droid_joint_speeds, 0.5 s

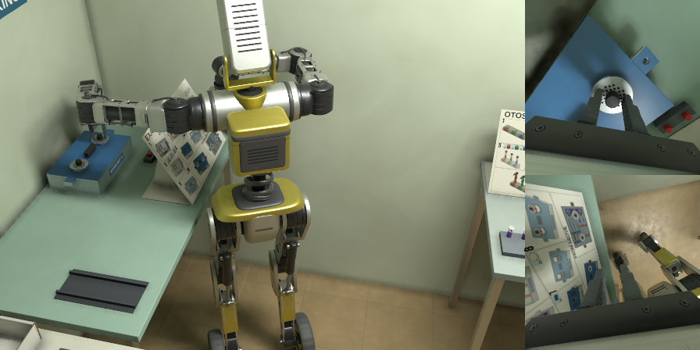R joints 86 8 -83 111 -91 97 -53, 301 40 1022, 0 0 -100, -40 -92 0, 26. L joints 82 64 -97 64 -87 74 3, 480 507 912, 3 0 -100, 7 -100 0, 32. Torso joints 460. Base. Camera -1438 293 2105, 78 -17 -61, -23 -97 -1

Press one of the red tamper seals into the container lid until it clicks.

[0.00, 0.00, 0.00, 0.00, 0.00, 0.00, 0.00, 0.77, 0.11, 0.15, 0.02, 0.52, -0.11, 0.13, 0.50, 0.71, 0.000, 0.000, 0.000, 0.000]
